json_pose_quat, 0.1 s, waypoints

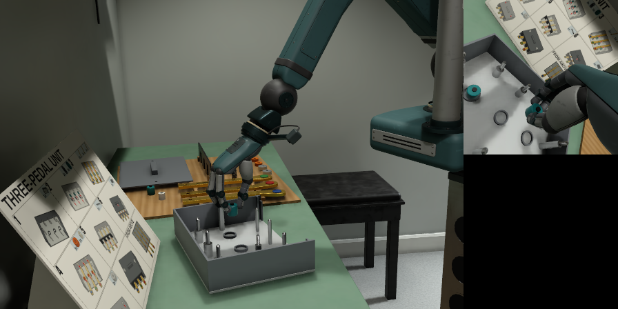R 129 561 881, 1 0 -100, 14 99 0, 13, tips 15 35 124, 23 62 126, 6 62 125. Base. Camera -758 1020 1261, 86 -44 -27, -47 -88 -4
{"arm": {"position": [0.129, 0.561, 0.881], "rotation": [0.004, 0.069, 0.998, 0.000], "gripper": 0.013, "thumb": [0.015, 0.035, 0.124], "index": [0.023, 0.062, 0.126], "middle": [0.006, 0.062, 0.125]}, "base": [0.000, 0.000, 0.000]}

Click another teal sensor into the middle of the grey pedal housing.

{"arm": {"position": [0.104, 0.559, 0.838], "rotation": [0.005, 0.050, 0.999, 0.000], "gripper": 0.000, "thumb": [0.019, 0.064, 0.111], "index": [0.021, 0.045, 0.120], "middle": [0.005, 0.049, 0.118]}}
